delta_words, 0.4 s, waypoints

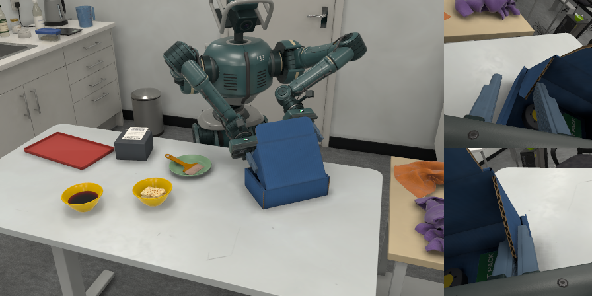R 101 705 1216, 30 34 -89, -95 2 -31, 3. L 301 662 1334, 40 44 -80, -84 -17 -51, 40. Base. Camera 811, -1 46 89, 100 2 0

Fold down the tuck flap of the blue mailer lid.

R left 1 down 3 near 1 tipaway 1 close 3 L right 31 up 35 near 1 tipaway 4 ccw 12 tipleft 13 B500500500
